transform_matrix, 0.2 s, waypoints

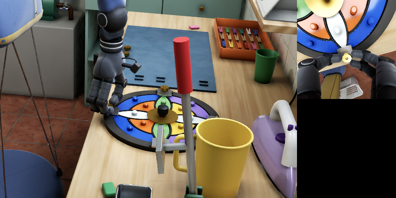R 579 -414 864, -1 0 -100, -26 -97 0, 21, tips 0 -23 159, 15 21 160, -15 21 160. Base. Camera 869 -1579 1522, -14 88 -46, 98 19 7
matrix: 0.967 -0.255 -0.005 0.579 -0.255 -0.967 0.003 -0.414 -0.006 -0.001 -1.000 0.864; gripper: 0.021; thumb: 0.000 -0.023 0.159; index: 0.015 0.021 0.160; middle: -0.015 0.021 0.160
base: 0.000 0.000 0.000

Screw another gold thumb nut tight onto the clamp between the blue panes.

matrix: 0.986 0.166 -0.005 0.578 0.166 -0.986 0.001 -0.413 -0.005 -0.002 -1.000 0.864; gripper: 0.016; thumb: 0.000 -0.019 0.158; index: 0.015 0.019 0.159; middle: -0.015 0.018 0.159
